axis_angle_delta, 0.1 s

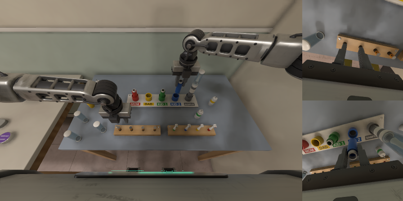R 490 -150 162, 0 0 -100, 0 -100 0, 26. L 312 137 95, 1 0 -100, 0 -100 0, 32. Base. Head 0 54. Camera 113 0 539, 58 0 -81, 0 -100 0

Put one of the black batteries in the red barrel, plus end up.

right position: 1.3 -0.3 -2.6; rotation: 0.15 -0.99 0.07 0.4; gripper: 1.9
left position: -1.6 2.1 -0.7; rotation: 0.68 0.73 -0.12 0.3
base: 0.0 0.0 0.0
